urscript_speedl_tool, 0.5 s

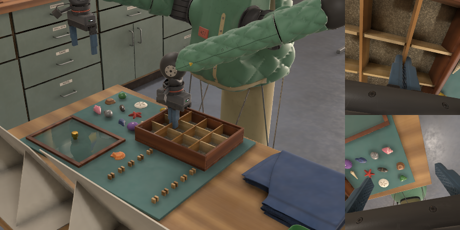R -312 574 1569, 0 100 0, -69 0 72, 110. L 4 771 1362, 0 100 0, -77 0 63, 3. Base. Camera 822, 0 48 88, 100 0 0

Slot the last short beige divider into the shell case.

speedl(in_tool([0.000, 0.000, 0.000, 0.00, 0.00, 0.00]), a=5) # right
rq_move(0) # right
speedl(in_tool([0.000, 0.000, 0.010, 0.00, 0.00, 0.00]), a=5) # left
rq_move(255) # left
set_base([0.000, 0.000, 0.000])
